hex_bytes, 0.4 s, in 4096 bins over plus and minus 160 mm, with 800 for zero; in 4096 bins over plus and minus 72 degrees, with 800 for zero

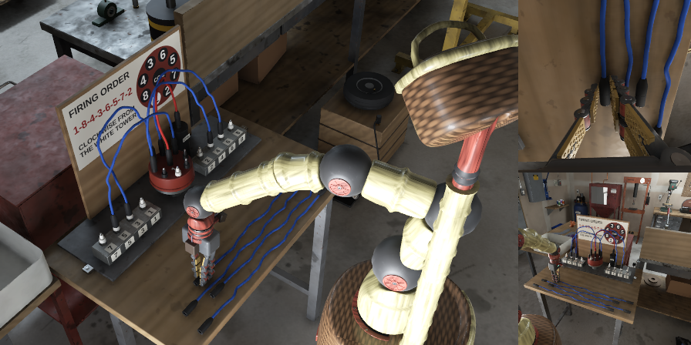R -163 1417 1038, -5 100 -5, 82 1 -58, 16. Base. Camera 1440, 0 70 71, 100 0 0

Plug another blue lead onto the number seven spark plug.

76F6E061882D8BD723FF2800800800
